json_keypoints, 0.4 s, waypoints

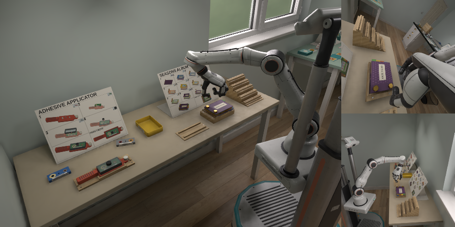R 478 302 157, 0 0 -100, -31 -95 0, 30, tips 23 31 156, 23 102 158, 9 62 105, -14 57 94, -30 56 85. Base. Camera -726 951 924, 80 -24 -54, -32 -95 -4
{"arm": {"points": [478.1, 301.7, 276.7, 485.6, 325.9, 156.8, 470.2, 278.3, 156.6], "thumb": [22.9, 30.9, 156.5], "index": [22.8, 102.5, 158.3], "middle": [8.7, 62.0, 105.2], "ring": [-14.0, 57.0, 94.1], "little": [-30.1, 55.7, 84.7]}, "base": [0.0, 0.0, 0.000]}

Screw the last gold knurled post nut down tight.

{"done": true}
